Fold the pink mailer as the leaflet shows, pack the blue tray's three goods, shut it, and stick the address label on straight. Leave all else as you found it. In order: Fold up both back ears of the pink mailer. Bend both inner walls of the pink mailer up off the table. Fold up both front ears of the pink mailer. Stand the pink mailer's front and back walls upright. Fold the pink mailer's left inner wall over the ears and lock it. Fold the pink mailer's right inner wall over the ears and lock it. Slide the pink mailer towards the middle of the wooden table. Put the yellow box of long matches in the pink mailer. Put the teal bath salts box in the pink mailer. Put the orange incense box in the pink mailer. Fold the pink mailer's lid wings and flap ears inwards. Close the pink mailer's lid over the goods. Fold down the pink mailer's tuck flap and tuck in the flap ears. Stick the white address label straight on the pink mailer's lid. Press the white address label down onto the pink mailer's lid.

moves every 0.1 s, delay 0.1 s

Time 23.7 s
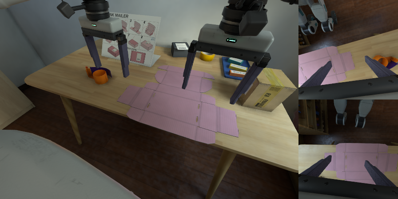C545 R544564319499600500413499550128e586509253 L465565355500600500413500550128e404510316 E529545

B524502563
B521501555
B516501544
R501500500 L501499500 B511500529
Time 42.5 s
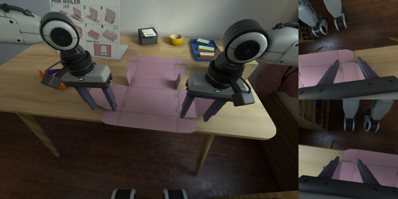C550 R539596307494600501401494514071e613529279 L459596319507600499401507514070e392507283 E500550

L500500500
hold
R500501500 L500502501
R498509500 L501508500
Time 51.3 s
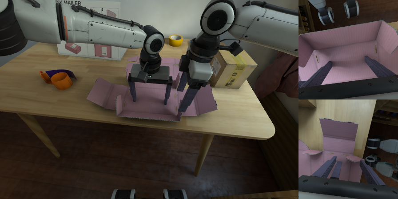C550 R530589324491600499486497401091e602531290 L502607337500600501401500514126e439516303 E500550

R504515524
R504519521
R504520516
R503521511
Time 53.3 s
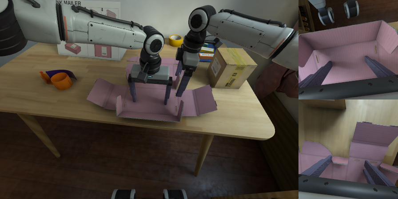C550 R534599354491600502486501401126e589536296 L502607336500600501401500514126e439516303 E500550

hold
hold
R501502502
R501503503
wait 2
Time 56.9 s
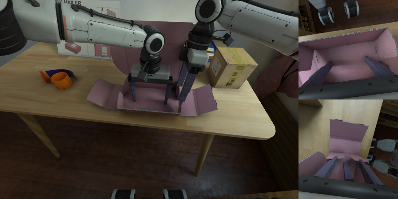C550 R531589333489598486488485402083e595533293 L502606336500600501401500514126e439516303 E500550

R502524508503500499500
R502524505504500498488
R502526507507500498500
R502526504509499498500
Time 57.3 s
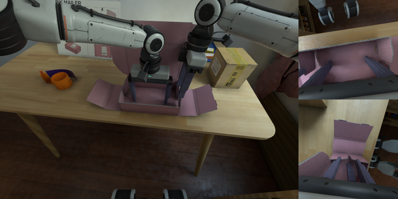C550 R532591336490599495487494401056e596533293 L502606337500600501401500514126e439516303 E500550

R503526503506499498500
hold
hold
hold
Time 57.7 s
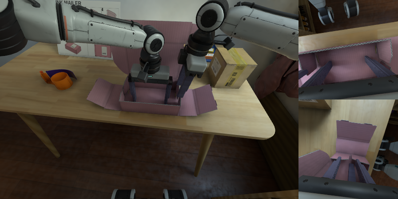C550 R532591338491599505487504401055e599533292 L502606337500600501401500514126e439516303 E500550

L498504499
L497489501499499502460
L492471504500499501460e493482494
L485457508500499500460e486476492
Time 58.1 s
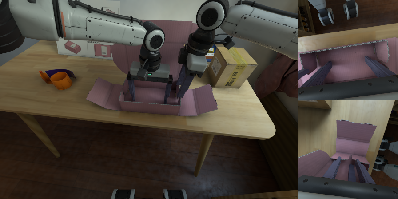C550 R532590337491599505487503401055e599533291 L501602336499600500401499513126e439515302 E500550

L477454510499499499500e479478491
L469457511e474481490
L457474510499500500460e466488489
L447491509499500500460e459496489
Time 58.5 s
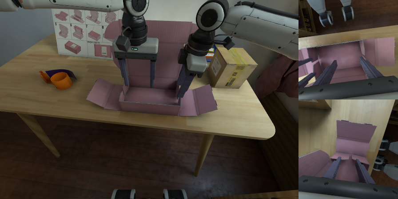C550 R532591337491599505487503401055e599533292 L489583340500600501401500512076e430505299 E500550

R503526499497500499500 L442502509499500500464e457501488
L441505508e459504487
L441506508e462506486
L441506508e465506485
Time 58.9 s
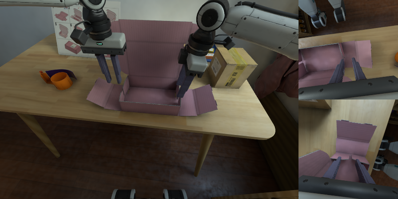C550 R532591337490599504487503401055e599533292 L463583343501600500401501512030e411505294 E500550

L441506508e468507484
L443507508e471509484
L452514507e477511488
L465522506e485511493
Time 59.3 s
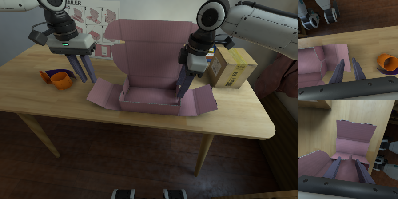C550 R532591337490599504487503401055e599533291 L438585347501600500401501512030e396508287 E500550

L483530504
L498532503
L510516502
L517498500
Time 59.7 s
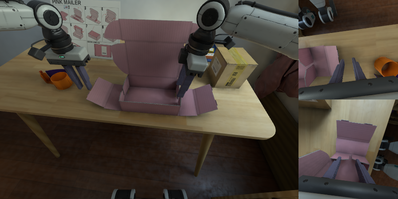C550 R532590337490599504487503401055e599533291 L432596347500600500401500512030e392513286 E500550

L521487500
L522483499500500500531
L519481500
L516482500e509488502
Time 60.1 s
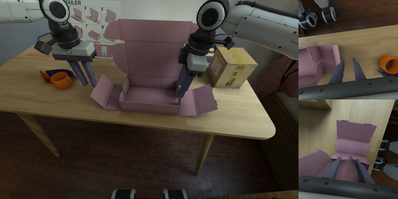C550 R532590337490599504487503401055e599533292 L440589346500600501401500512029e395511287 E500550

L522485500499500498500e510490503
L529488499499500496500e510494504
L533493499498500491500e505500503
L533498499498500487500
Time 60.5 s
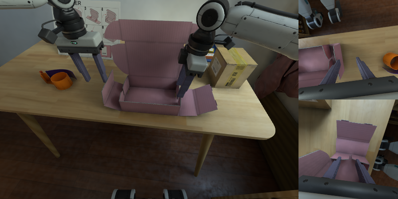C550 R532591337490599504487503401055e599533292 L450582345505600500401504512060e399507288 E500550

L532503499498500485500
L532507499498500485500
L529510499498500484500
L527512500498500484500
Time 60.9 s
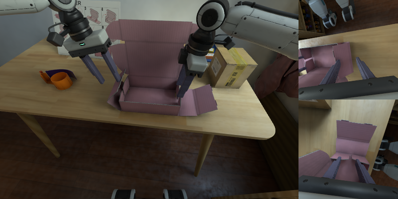C550 R532591337490599504487503401055e599533292 L464583343526596497404526512060e398511289 E500550

L525515500498501484500e493517501
L523517500498501484500e492520500
L519517500498500485500
L514517500498499488497
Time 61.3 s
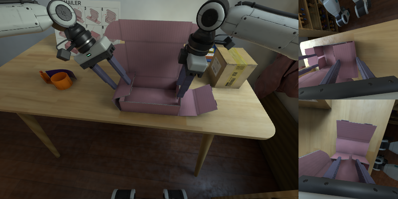C550 R532591337490599504487503401055e599533292 L474588342549587494414549511060e394519290 E500550

L510513501499500499500
L505509501501500511491
L503506502502500517500
L500505502501500518494
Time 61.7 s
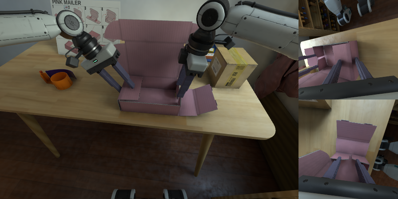C550 R532591337490599504488503401055e599533292 L478592342543590495411543511052e398520292 E500550

L498508502501500519500e529478511
L498510503502500520494
L497514503502500520500
L497517502501500519490
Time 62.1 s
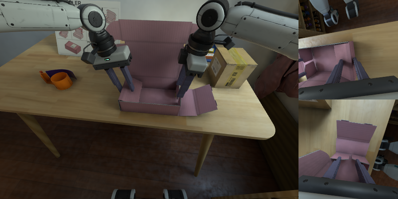C550 R532591338490599504487503401055e599533292 L477594342519598498403519512040e407513295 E500550

L496519502501500514494
L497520502500500509500
L496520502
L497516502500500501479
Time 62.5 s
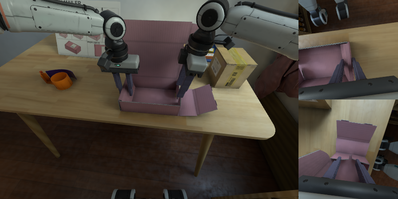C550 R532591337490599504488503401055e599533292 L476600342500600500401500512032e418511299 E500550

L495510502
L493506502499500501500
L492503502
L495500502e499496498
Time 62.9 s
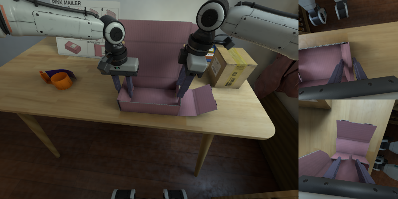C550 R531591337490599504488503401055e599533292 L475602342501600500401501512027e418512299 E500550

L498499502
L500498502
hold
L500500502499500500497
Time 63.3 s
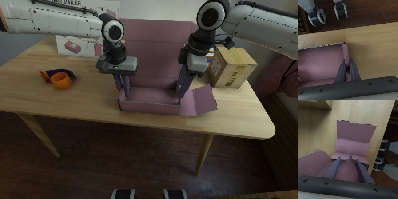C550 R532591337490599504488503401055e599533291 L474601342500600501401500512012e418511298 E500550

R502526499 L500504502
L500508502
L500510502
L500512502
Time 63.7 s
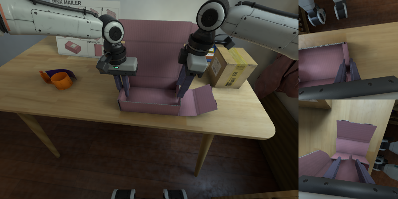C550 R532591338490599505487503401055e599533292 L474602342500600500401500512012e418512299 E500550

L500514502
L500516502
L500515502499500500505
hold
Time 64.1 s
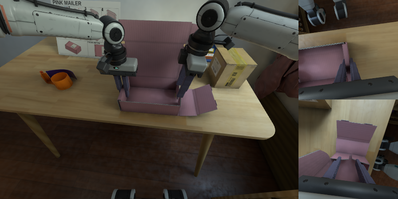C550 R532591338490599505487504401055e599533292 L474602343500600501401500512012e418512299 E500550

hold
hold
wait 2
R502512500498500499506
R502498500
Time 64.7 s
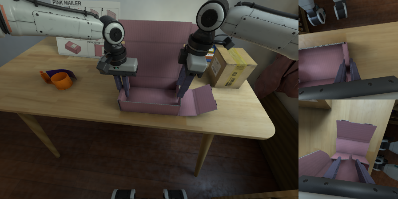C550 R532591338490599505487503401055e599533292 L474602343500600501401499512012e418512299 E500550

R501484500500500500500e500487499
R501472499501502501473 L499514501
R510479494500515500500
R520492488498529499500
